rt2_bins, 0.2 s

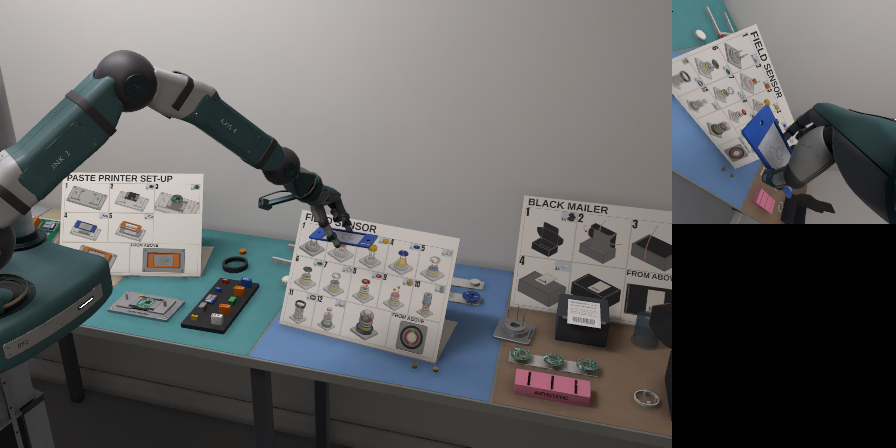R 391 617 1144, 46 4 -89, -6 100 1, 35, tips 14 13 124, 15 81 125, 6 45 63. Base. Camera 1000 -627 1835, -40 81 -43, 90 44 -1

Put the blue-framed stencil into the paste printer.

0 128 128 128 128 128 128 202 128 128 128 128 128 128 128 128 128 88 128 130
